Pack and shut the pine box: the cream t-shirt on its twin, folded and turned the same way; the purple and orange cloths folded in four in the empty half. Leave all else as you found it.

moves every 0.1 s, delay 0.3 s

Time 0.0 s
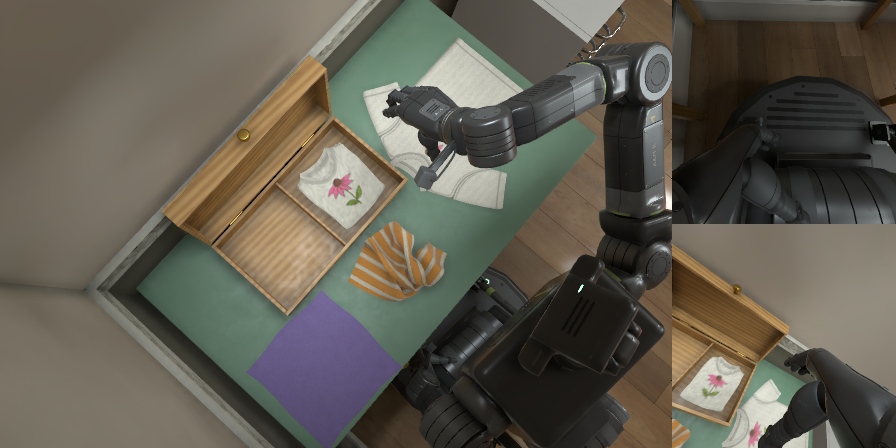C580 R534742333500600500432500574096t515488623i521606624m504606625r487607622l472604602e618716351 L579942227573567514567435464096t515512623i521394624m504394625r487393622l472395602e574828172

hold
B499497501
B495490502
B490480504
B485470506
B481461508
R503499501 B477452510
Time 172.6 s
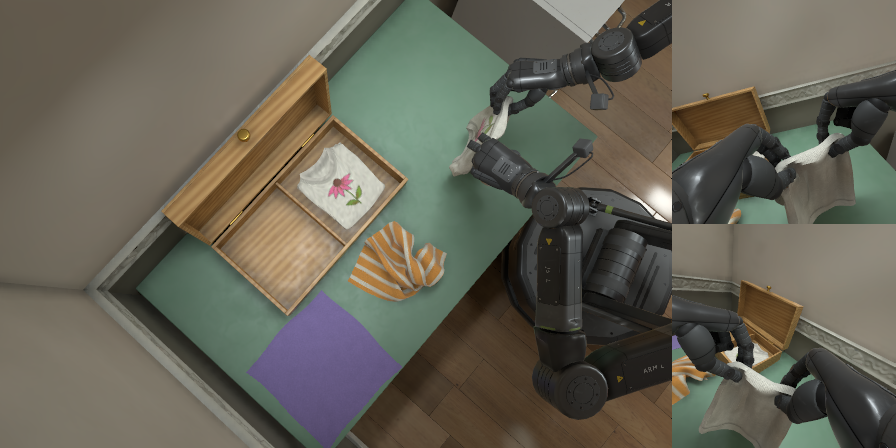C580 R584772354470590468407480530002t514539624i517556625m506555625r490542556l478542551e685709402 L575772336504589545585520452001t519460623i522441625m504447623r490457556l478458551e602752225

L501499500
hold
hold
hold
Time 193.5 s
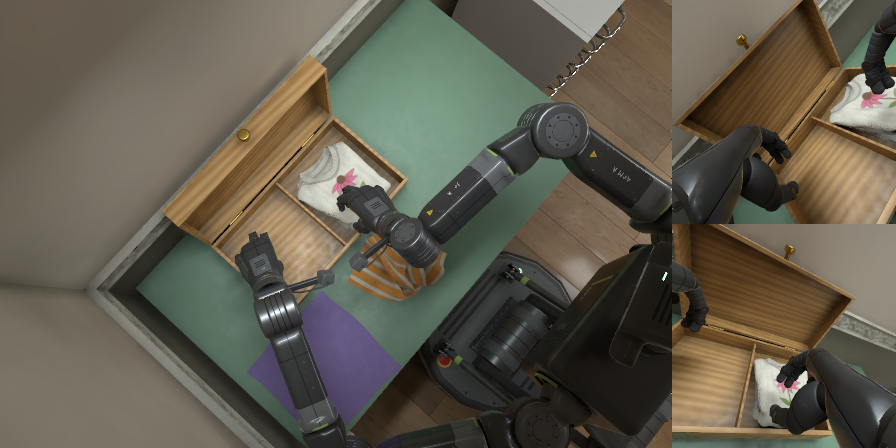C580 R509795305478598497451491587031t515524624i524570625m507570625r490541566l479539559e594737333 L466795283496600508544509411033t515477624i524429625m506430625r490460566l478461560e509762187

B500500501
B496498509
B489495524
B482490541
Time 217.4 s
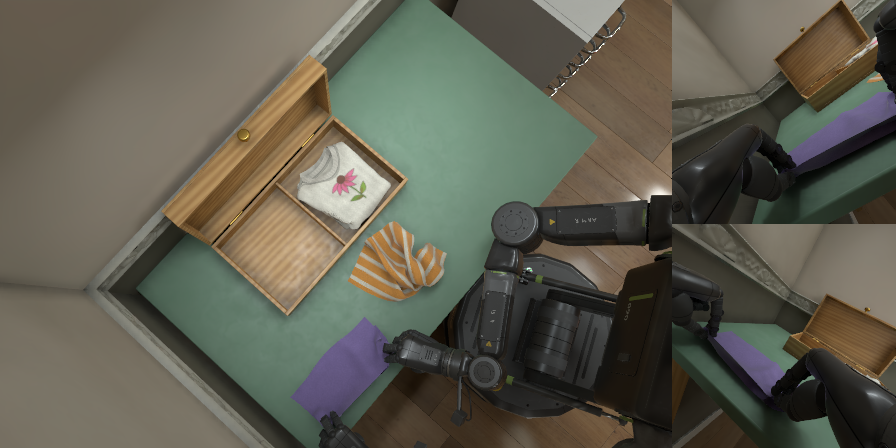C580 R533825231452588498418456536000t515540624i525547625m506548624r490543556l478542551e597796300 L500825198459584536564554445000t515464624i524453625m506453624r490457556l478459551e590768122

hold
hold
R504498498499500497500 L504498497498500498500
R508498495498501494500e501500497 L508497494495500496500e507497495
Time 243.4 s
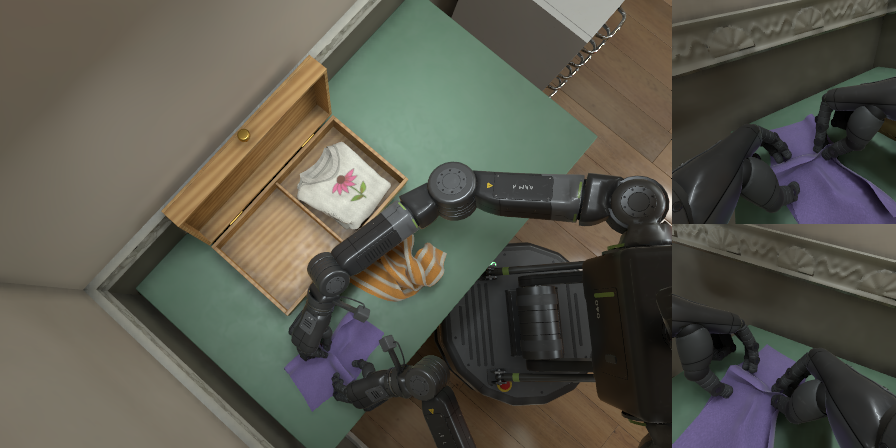C580 R494828234522590462436484425000t518536625i525550626m505552623r490543556l478542551e560783316 L508828222465590525576511564032t516478624i524432625m506430625r491460566l479461560e581794157

L500504499498500501500t498497500i500505500m500504500
L500504499498500501500t498496500i500506500m500504500
Li500506500m500505500
L500504499498499501500t498496500i500506500m500505500
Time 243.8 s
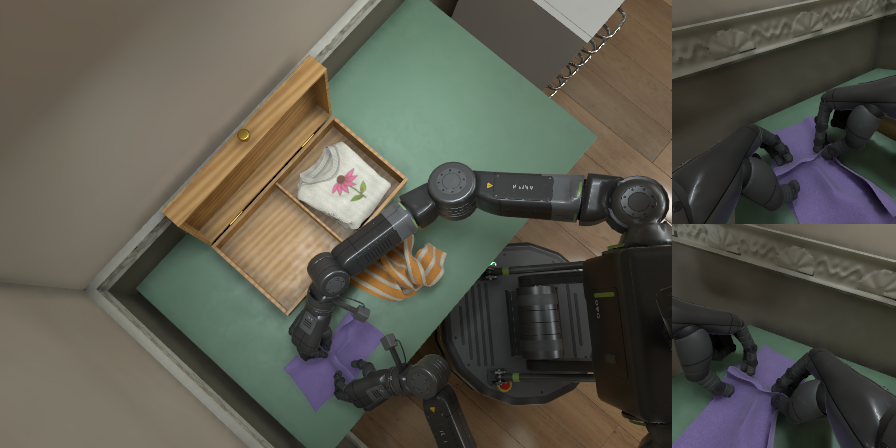C580 R494828234522590462436484425000t518536625i525550626m505552623r490543556l478542551e560783316 L508828222464590524575513565025t517476624i524439626m506435625r491460566l479461560e581794157

Lt498496500i500506500m500505500
L501504500499500501500t497496500i499506499m500505500
Lt497496500i499507499m500505500
Lt497495500m500505500
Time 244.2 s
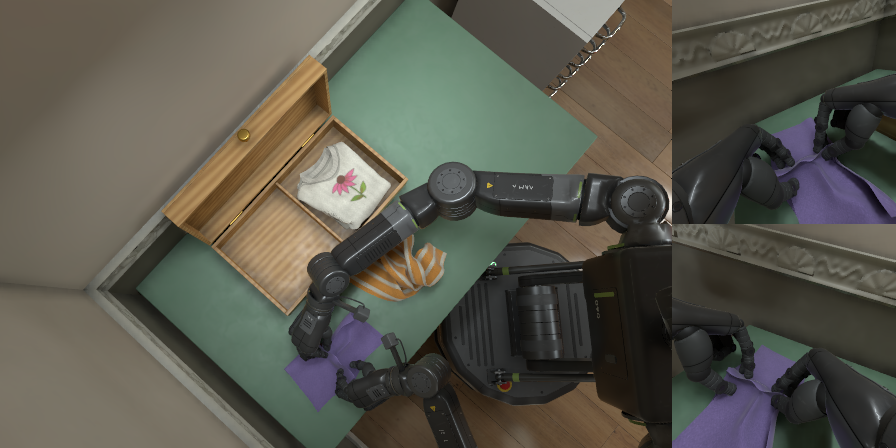C580 R494828234522590462436484425000t518536625i525550626m505552623r490543556l478542551e560783316 L508828222463590522575515565016t518473624i524446626m506440625r491460566l479461560e580794157

L501504499t498495500m500506500
Lt498494500m500501500
Lt498494500
Lt498493499
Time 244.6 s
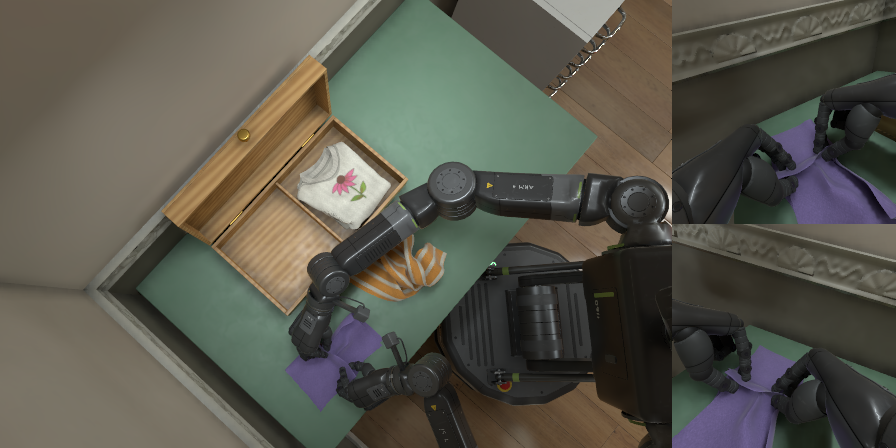C580 R494828234522590462436484425000t518536625i525550626m505552623r490543556l478542551e560783316 L508828222462590522575516564007t517470625i524452625m507444626r491460566l479461560e581794157

Lt498492499
Lt499486496i498505498m499507497r499499499l500500499
Lt501474489i496512495m499514493r500500497l500500497
Lt503463480i494518491m498520489r500500497l501500497
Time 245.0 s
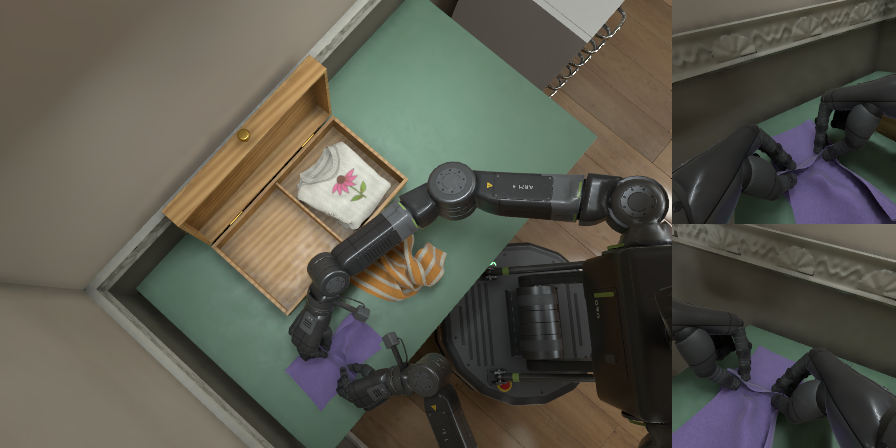C580 R494828234522590462436484425000t518536625i525550626m505552623r490543556l478542551e560783316 L508828222462590522575516564004t517466625i524451625m507444626r491460566l479461560e581794157

Lt503463481i493519491r500500497
Lr500500497l501499498
Lr500500497l500500498
Lt503461481m498517491r500500497l500500498
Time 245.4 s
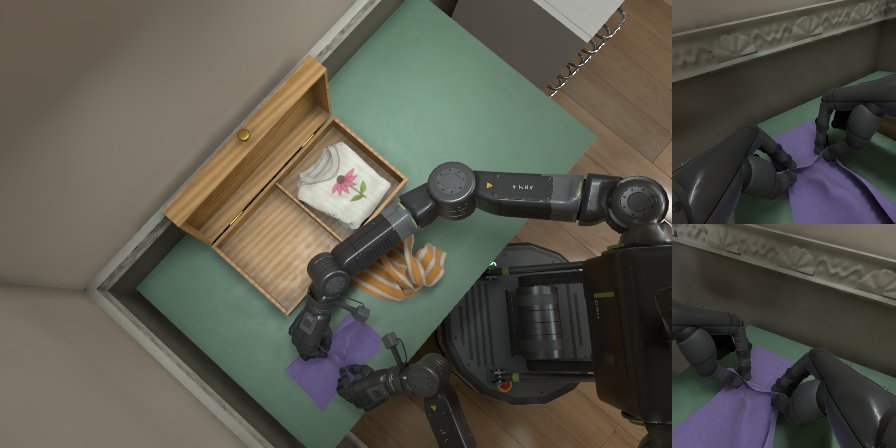C580 R494828234522590462436484425000t518536625i525550626m505552623r490543556l478542551e560783316 L508828222462590522575516565000t517464625i524451625m507447625r490460563l479461557e581794157

Lr500500497l500500498
Lt503461480l500499498
L502504501i492519491m497517490r500499498l500499498
R502500501501497500500 L501501501499499499500l500499498
R502496501501495500500 L501497501
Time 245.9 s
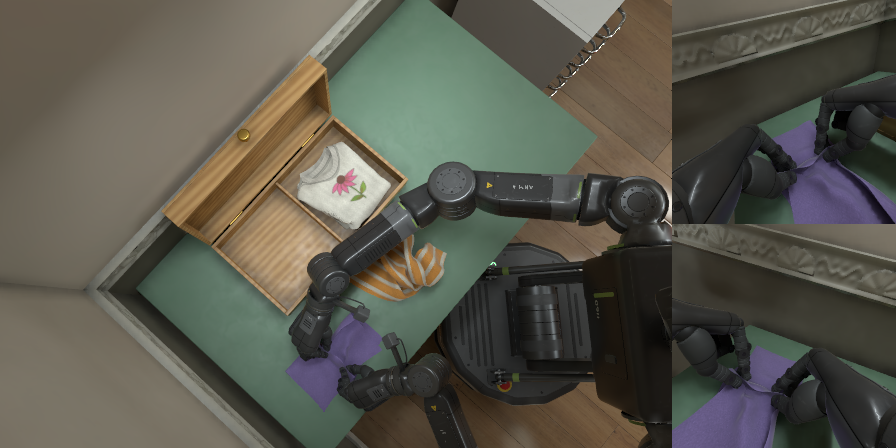C580 R494828234522590462436484425000t518536625i525550626m505552623r490543556l478542551e560783316 L508828222462590522575516565000t517464625i525451625m507448625r490460558l479460553e581794157

R502492501 L501494501r499499499l500499499
R501489500500501500500t502536482i492481491m500489494 L502491501m497517490
R501483500t500529488i494484493m500493497l500500499 L502484501501500500500r500499499e497491498
R502478500500500499500t499521492i495489495m501497499r499501499 L501478500r500498499
R501473501501498499500t499520493i496490496 L500474499501500499500
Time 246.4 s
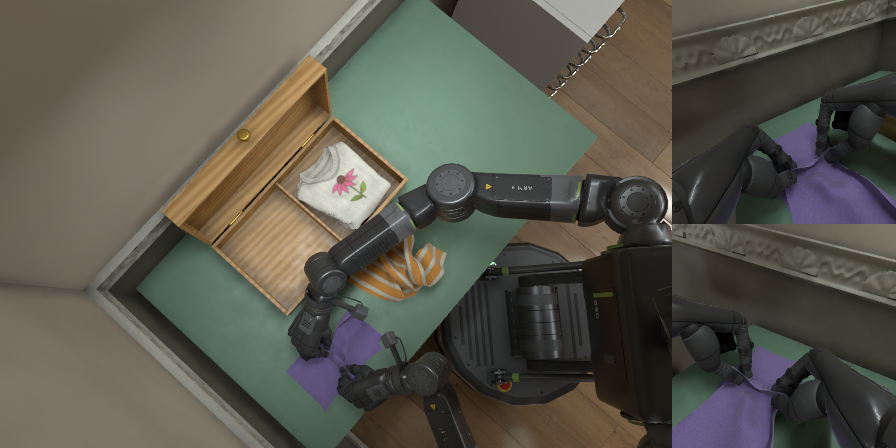C580 R494827234523590464439485422000t518536625i525550626m505551623r490543556l478542551e560781316 L508827222463590521574516565000t517464625i525452625m507449625r490459557l478459551e580794158

R502473500501498499500 L500474499
R502472502501501499500m500497498 L500472500501502498500
R503473505501505499500l500500501 L500472502501505498500
R504473507502508498500r500499501e499481517 L499472502501508498500e496484493
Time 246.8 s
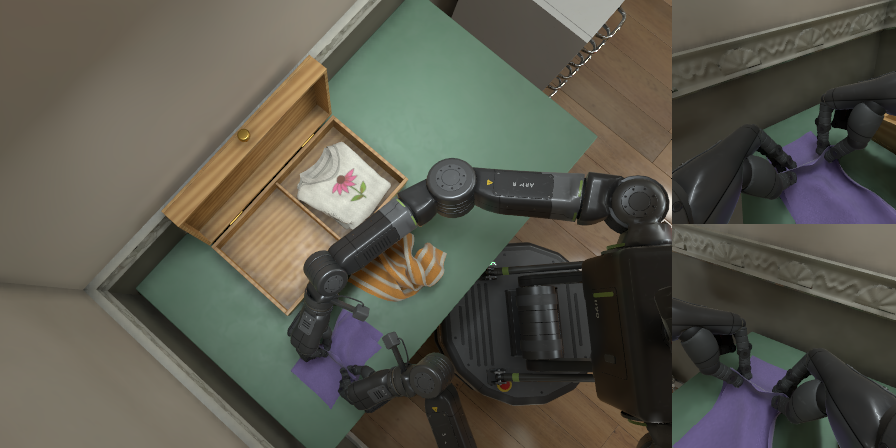C580 R494819234524590465439486422000t517535625i524549625m506552623r490544555l478542550e559777317 L508819222463590522574515565000t517465625i525452625m506449625r490457556l478458551e578789157

R505473507502509498500 L499473503502509498500
R504473506502509498500l501500500 L498474502502509498500
R504475505502508498500 L499475502502509498500
R503477506502507498500 L499477502501508498500
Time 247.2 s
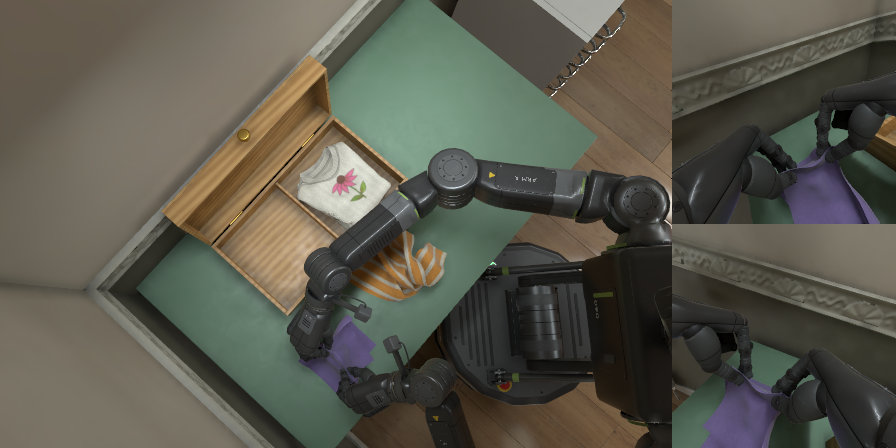C580 R495808236524591465433489426000t517535625i524549625m506552623r490543556l477542551e558769323 L507808223467591526579512560000t517465625i525452625m506450625r490457556l478458551e577784155

R504480505502506498500 L499479502501507498500
R502485504501505499500 L499486502
L500493501
hold
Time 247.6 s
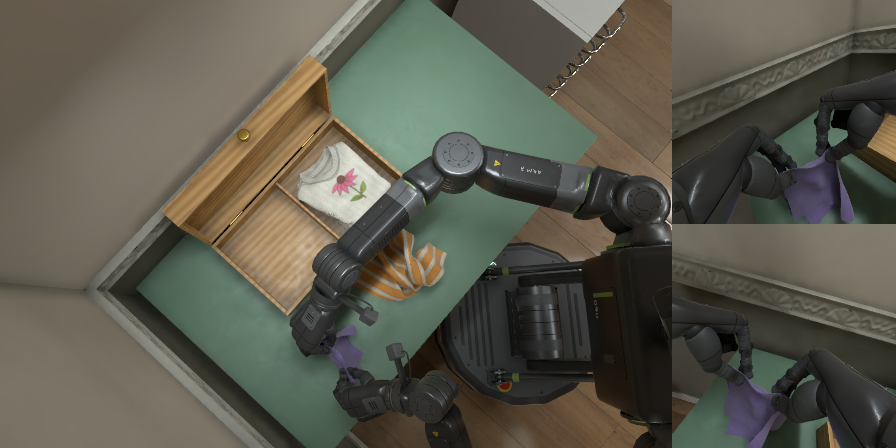C580 R496799238522591465425492434000t517535625i524549625m506552623r490543556l478542551e559763327 L507799224473591531586508550000t517465625i525452625m506450625r490457556l478458551e576779153

L501499500
hold
hold
hold
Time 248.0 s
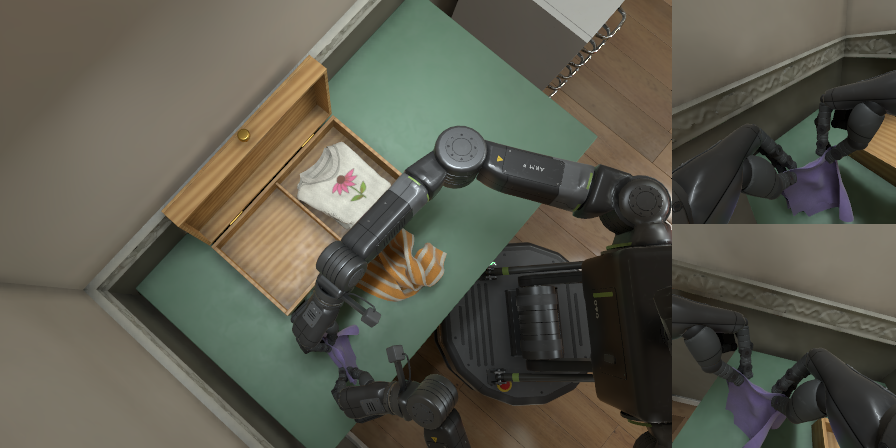C580 R496796239521591465423493436000t517535625i524549625m506552623r490543556l478542551e559762328 L507796224475591532587507548000t517465625i525452625m506450625r490457556l478458551e575779153

R502499500 L501499500500501500500
R502499499
hold
hold
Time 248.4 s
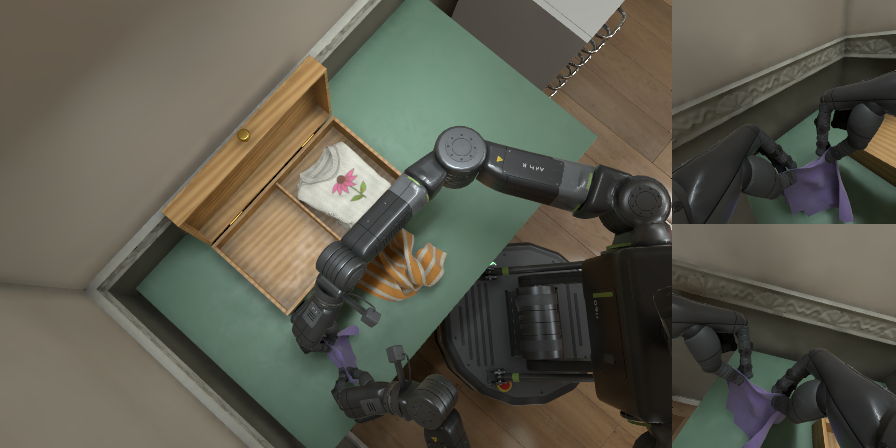C580 R496796239521591465423493436000t517535625i524549625m506552623r490543556l478542551e559762328 L507796224475591532587507548000t517465625i525452625m506450625r490457556l478458551e576779153

hold
hold
hold
hold
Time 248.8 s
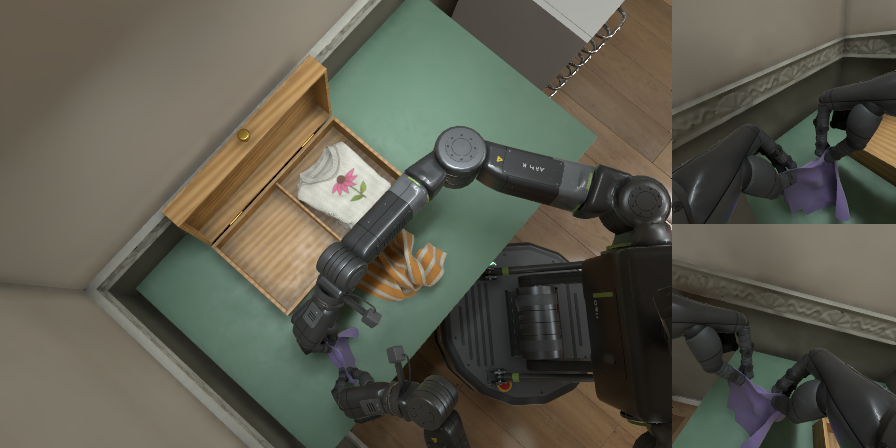C580 R497796239522591465423493436000t517535625i524549625m506552623r490543556l478542551e559762328 L507796224475591533588507548000t517465625i525452625m506450625r490457556l478458551e576779153

hold
hold
hold
hold
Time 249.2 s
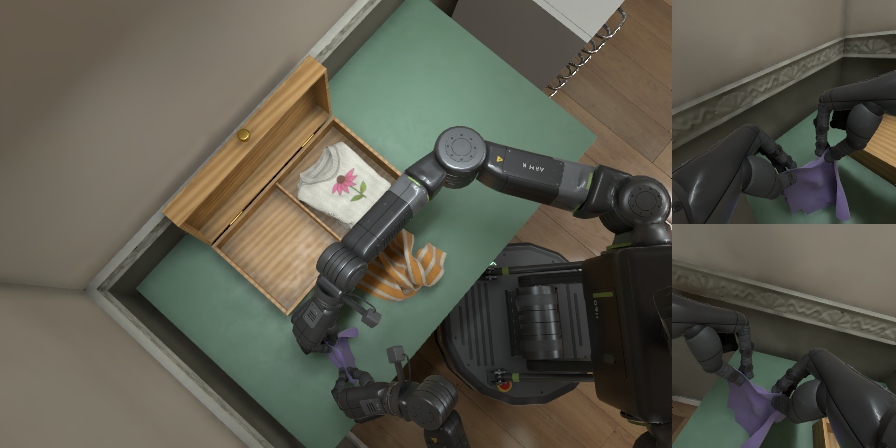C580 R497796239522591465423493436000t517535625i524549625m506552623r490543556l478542551e559762328 L507796224475591533588507548000t517465625i525452625m506450625r490457556l478458551e576779153

hold
hold
R503499503500503500500 L501499502500503500500
R504499506500507500500 L500499503500506500500
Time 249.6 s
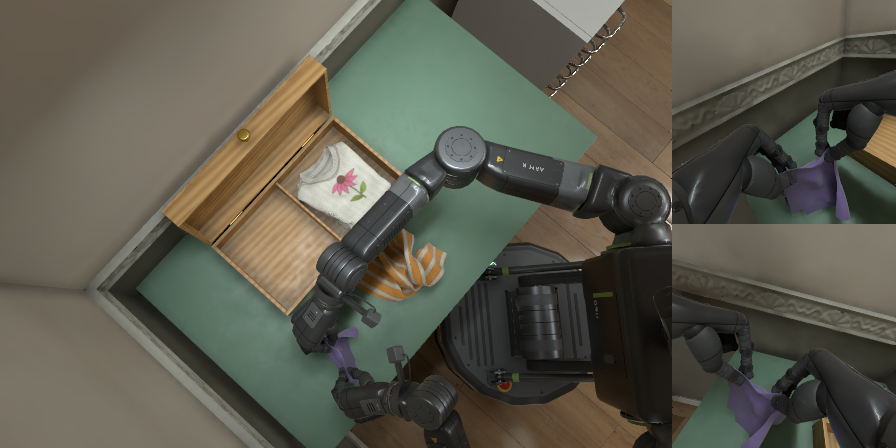C580 R497796239522591465423493436000t517535625i524549625m506552623r490543556l478542551e559762328 L507796224475591533588507548000t517465625i525452625m506450625r490457556l478458551e576779153

R505499509500509501500 L499499505500509500500
R506499510500510501500e506492516 L499499506500510500500
R507499510500511500500 L499499506500511500500
R507498510500511500500 L499498506500511501500
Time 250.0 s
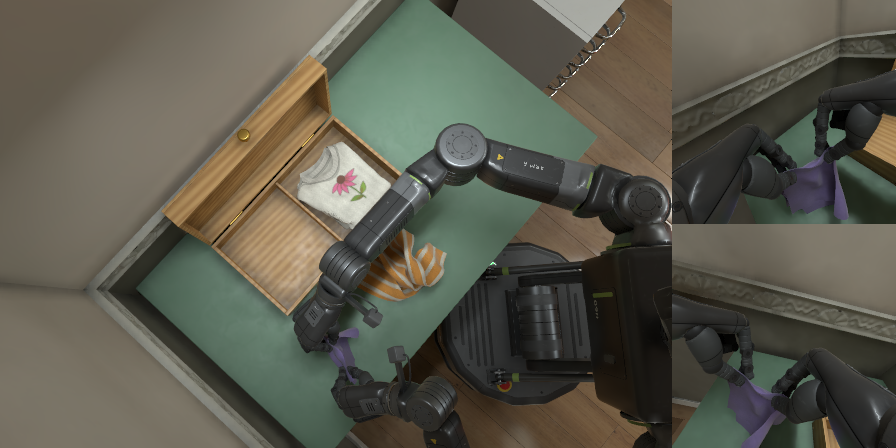C580 R497796240519591464420493441000t517535625i524549625m506552623r490543556l478542551e560761332 L506796225477591534590507543000t517465625i525452625m506450625r490457556l478458551e576779152

R507499510500512500500 L499499506500512501500e501497495
R507499511500513500500 L498499507501513500500
R507499511500513500500 L498499508501513500500
R508498511500513500500 L498498509500513500500
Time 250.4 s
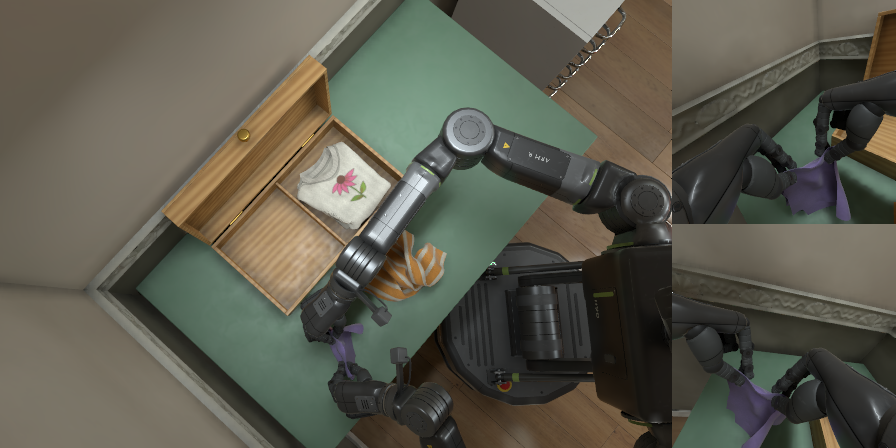C580 R499796244513591461412493453000t517535625i524549625m506552623r490543556l478542551e562758338 L506796228482591537596507529000t517465625i525452625m506450625r490457556l478458551e577778151

R508499511500514500500 L499499509500514500500
R509499511500514500500 L498498510500515500500
R509499511500515499500e505495508 L498499509500515500500
R509499511500515499500 L498498510500514500500
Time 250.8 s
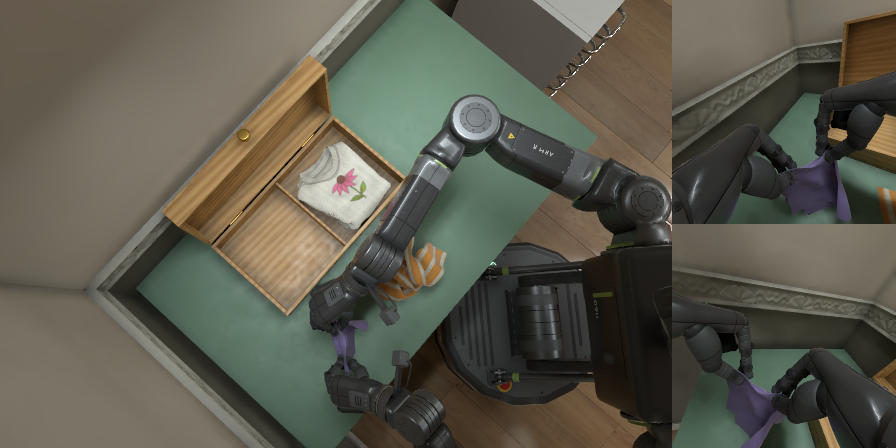C580 R502796248506591459405493470000t517536625i524549625m506552623r490543556l478542551e565756343 L505796231489591539599507511000t517465625i525452625m506450625r490457556l478458551e577777151

R509499511501515500500 L498499510500514500500
R509500511501515500500 L498499511500515500500
R508499510500515500500 L497499511500515501500
R508498509500515500500 L498498511501515501500
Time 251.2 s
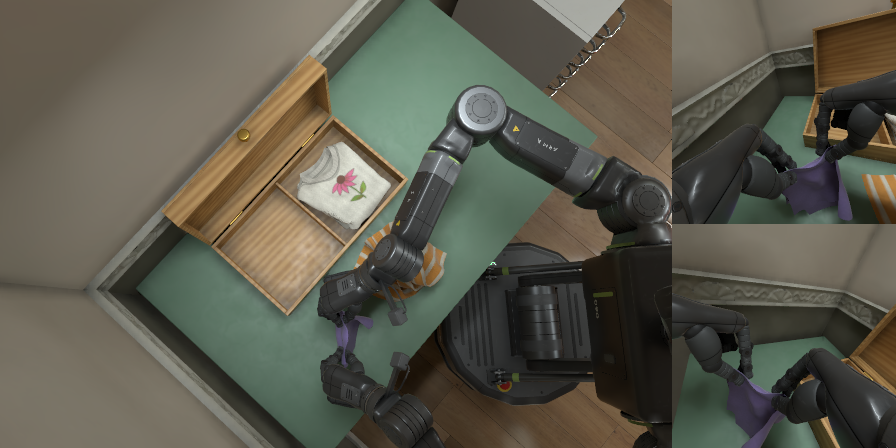C580 R504796253498591459401493491000t517536625i524549625m506552623r490543556l478542551e567755347 L504796235498591541599507490000t518465625i525452625m506450624r490457556l478458551e576777152

R509499509500514500500 L498499511500515500500
R509499508500514500500 L498499511500514500500
R509499509500514500500 L498499512500514500500
R508499508500514500500e497497495 L498499512500514500500
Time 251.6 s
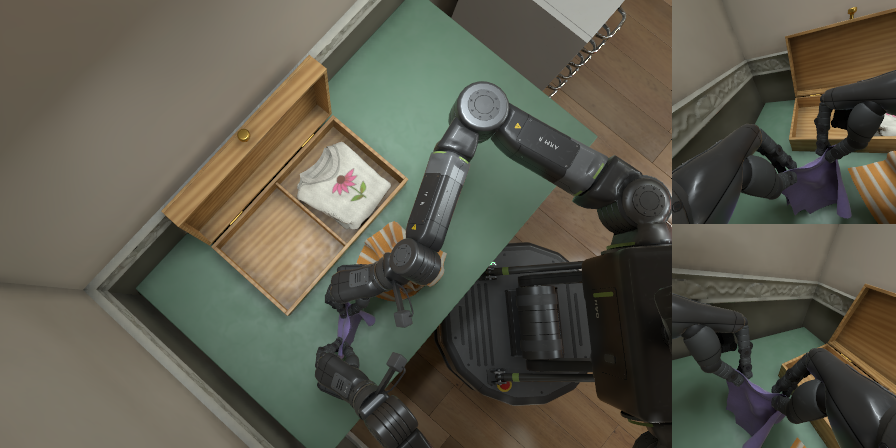C580 R507796257489591460401493512000t517536625i524549625m506552623r490543556l478542551e567756347 L503796239506591541595507470000t518465625i525452625m506450624r490457556l478458551e573776156

R508499507501513500500 L499498511500513500500
R507499506501513500500 L499499511500513500500
R507499506500512500500 L499499510500512501500
R507499506500512500500 L499499511500512501500
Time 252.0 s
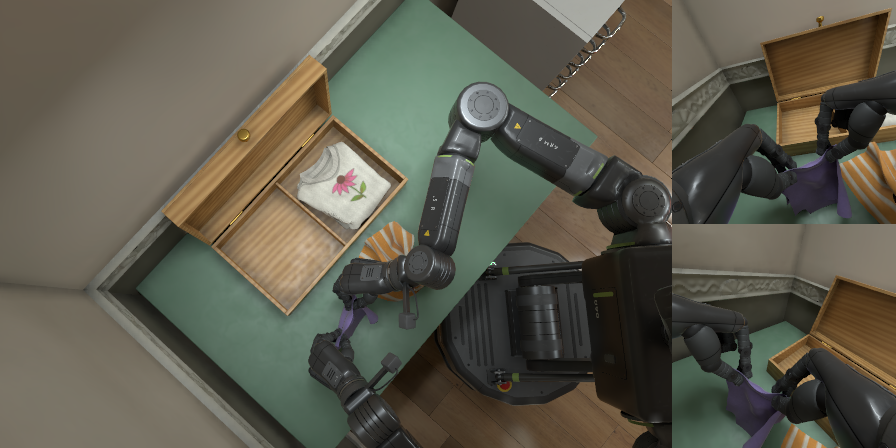C580 R510796261481591463405493531000t517536625i524549625m506552623r490543556l478542551e567755347 L502796244514591538587507452000t518465625i525452625m506451624r490457556l478458551e570776162

R507499506500511500500 L499498510500511500500
R506499505501510500500 L499498509500510500500
R505499504501509500500 L499499508500509500500
R505499503500508500500 L500499507500508500500
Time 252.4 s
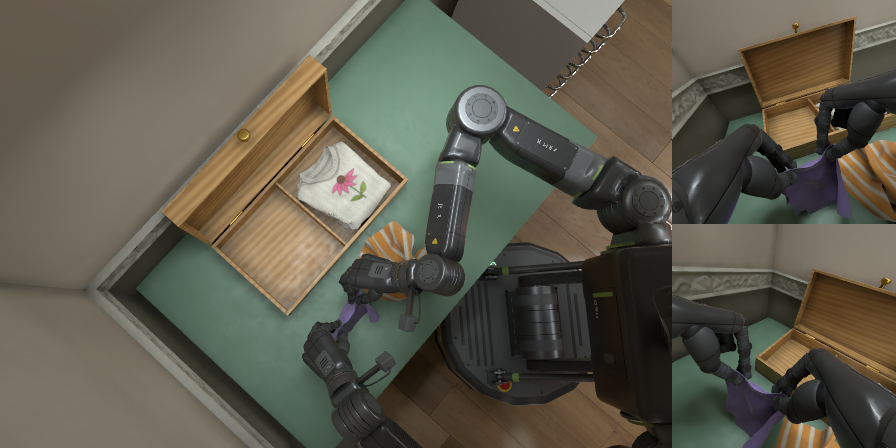C580 R512796264475591467412493546000t517536625i524549625m506552623r490543556l478542551e566755345 L501796248520591536578507438000t518465625i525452625m506451624r490457556l478458551e568775168

R504498502500505500500 L500499504500505500500
hold
hold
hold
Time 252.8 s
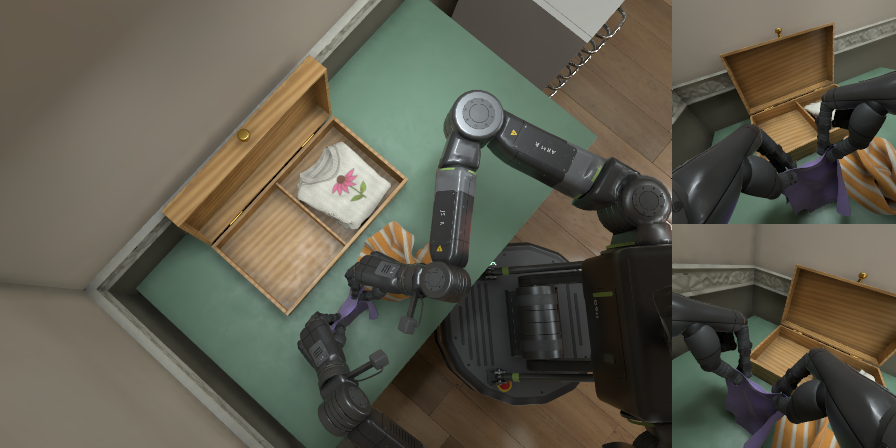C580 R513796266471591470418493557000t517536625i524549625m506552624r490543556l478542551e565755343 L501796252525591533570507429000t518465625i525452625m506451624r490457556l478458551e566774174

hold
hold
L502499499
hold
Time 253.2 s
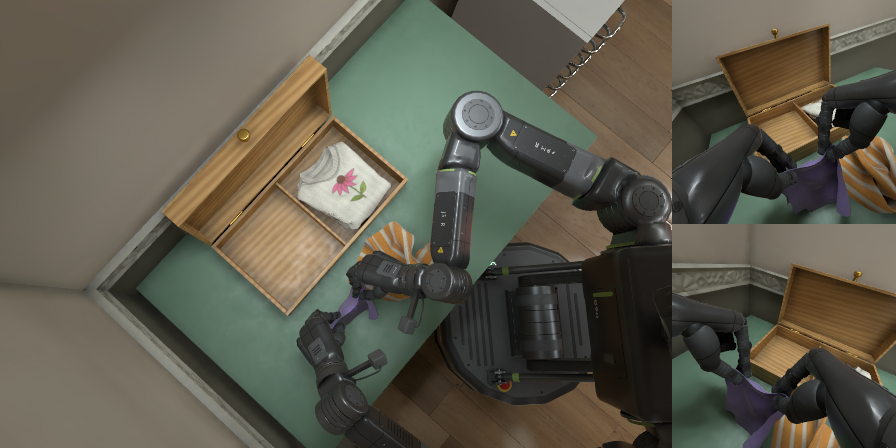C580 R513796266471591470418493557000t517536625i524549625m506553624r490543556l478542551e565755343 L501796252525591533569507428000t518465625i525452625m506451624r490457556l478458551e566774174

R501499500500501500500
hold
hold
hold
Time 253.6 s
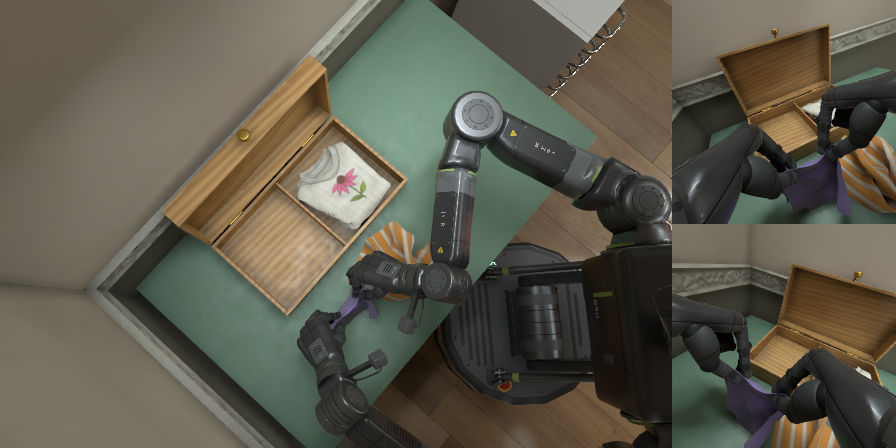C580 R513796266471591470418493557000t517536625i524549625m506553624r490543556l478542551e565755343 L501796252525591533569507428000t518465625i525452625m506451624r490457556l478458551e566774174

R501499499 L501498499
R502499497500499500500 L502498497 B501500499
R502499494e498497497 L503498494 B502499496
R503499491500498500500 L504499491500499500500e502499490 B503498493
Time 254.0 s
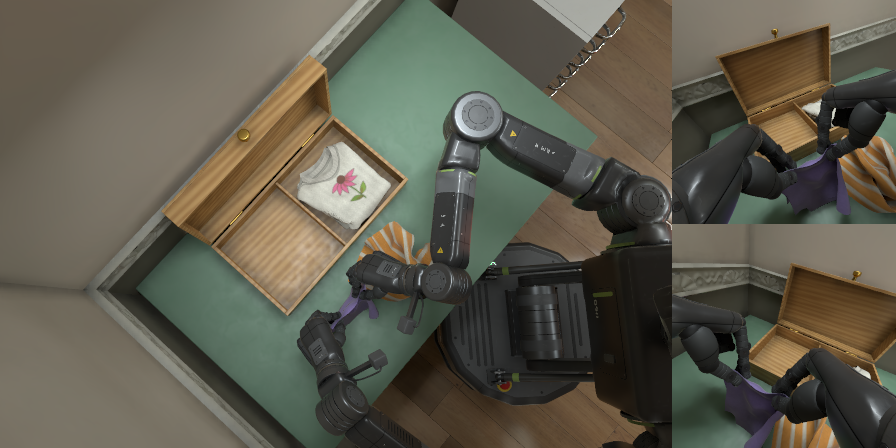C580 R513796266471591471419493558000t517536625i524549625m506553624r490543556l478542551e564755343 L501796252525591533569507428000t518465625i525452625m506451624r490457556l478458551e566774174

R503499489500498500500 L505499488500498500500 B504498491
R505499487500498500500 L506499485500498500500 B505497489
R506498483500497500500 L507499481500497500500 B506497486
R506499480500497500500 L508499479500497500500 B507496484
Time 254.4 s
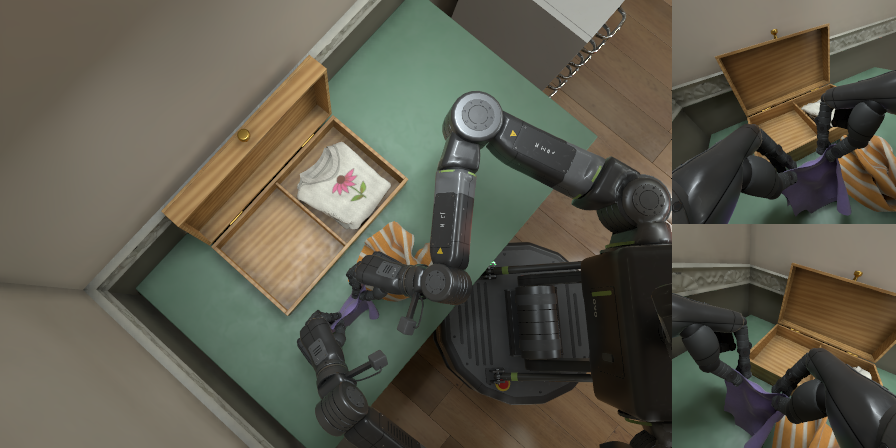C580 R513796266472591470418493557000t517536625i524549625m506553624r490543556l478542551e564754343 L501796252525591533569507428000t518465625i525452625m506451624r490457556l478458551e565774172

R507499479500496500500 L509499477500496500500 B508496483
R508499476500496500500 L510499474500496500500 B508495481
R508499476500496500500e492498483 L511499473500496500500 B509495479
R509499474500496500500e492497482 L512499471500496500500 B510495478
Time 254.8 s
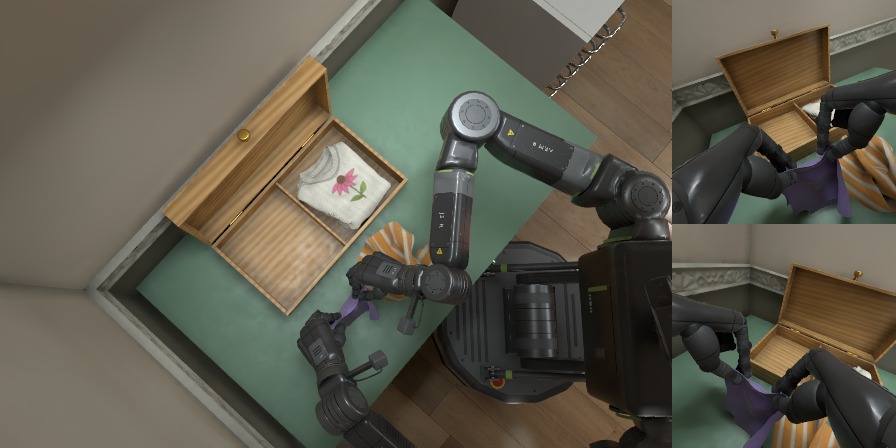C580 R513796265472591470418493557000t517536625i524549625m506553624r490543556l478542551e562755343 L501796251525591533569507428000t518465625i525452625m506451624r490457556l478458551e561776168

R509498472500495500500e491498479 L512499469500495500500 B510494477
R509499471500495500500e491500480 L511499468500495500500 B510494476
R510499471500495500500e491501480 L513500468500495499500 B511494475
R510498471500495500500e492500480 L513497469500496500500 B511494475
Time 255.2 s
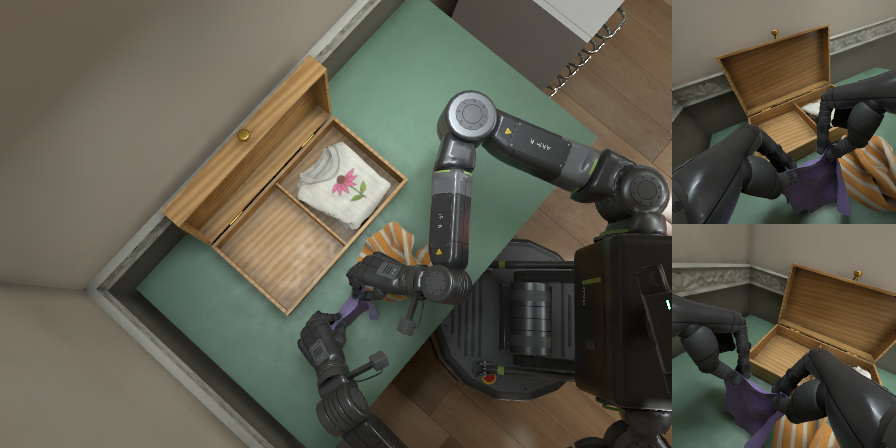C580 R513796265472591471418493557000t517536625i524549625m506553624r490543556l478542551e561754343 L501796251524591533569508428000t518465625i525452625m506451624r490457556l478458551e558778164

R509499470500494500500e492500479 L512499468499496500500 B511494475
R509499471500495500500e492500480 L512499469499495500500 B511494476
R510499473500495500500e492500479 L513499470500495499500 B511494476
R509499474499495500500e493500481 L512499471500496499500 B510494478
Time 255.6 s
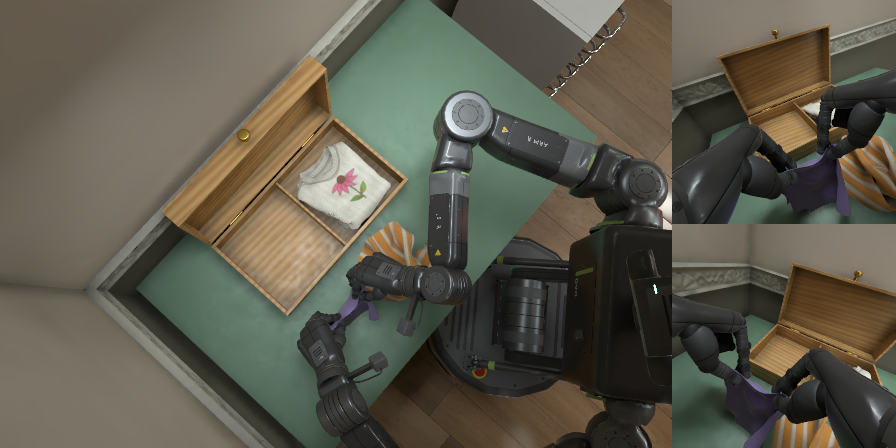C580 R513796265472591471418493557000t517536625i524549625m506553624r490543556l478542551e559754343 L501796251524591533569508428000t518465625i525452625m506451624r490457556l478458551e554778161

R509499475499495501500 L511498473500496500500 B509495479
R508499477500496501500 L510498475500496500500 B508495480
R508499478500496500500 L510498476500496500500 B508496481
R507498481500497500500 L509499479500497500500 B507496483
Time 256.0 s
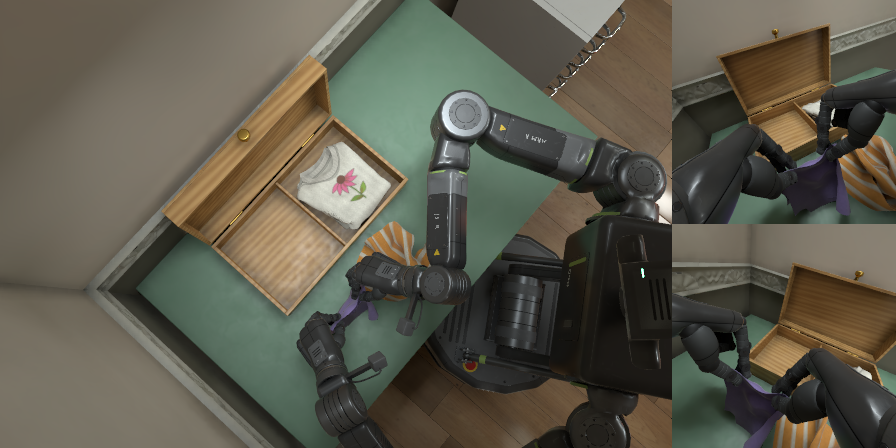C580 R513796265472591470418493557000t517536625i524549625m506553624r490543556l478542551e558754343 L501796251525591533569507428000t518465625i525452625m506451624r490457556l478458551e551778158

R506499484500497500500 L507499482500498500500 B507497486
R505499486500498500500 L506499485500498500500 B506497488
R504499489500498500500 L506499488499498500500 B504498490
R503499492 L505499491 B503498492
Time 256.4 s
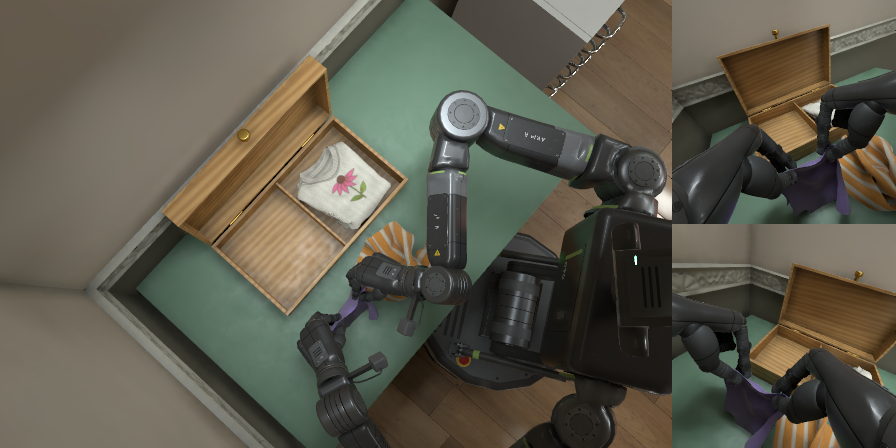C580 R513796265471591471418493557000t517536625i524549625m506553624r490543556l478542551e558755343 L501796251525591533569507428000t518465625i525452625m506451624r490457556l478458551e549777157

R504498495500499500500 L504498494 B502499495
L502499498500500500500
R501499500 L501499500
hold
